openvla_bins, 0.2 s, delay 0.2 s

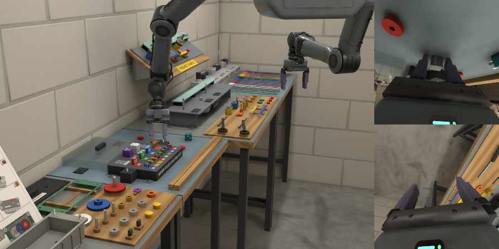R 487 -175 2079, 0 96 29, -98 6 -20, 94. L -116 61 1839, 4 98 -19, 100 -2 8, 42. Base. Camera 610, 0 -96 -29

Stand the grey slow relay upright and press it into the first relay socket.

128 128 128 128 128 128 255 128 128 128 128 128 128 5 128 128 128
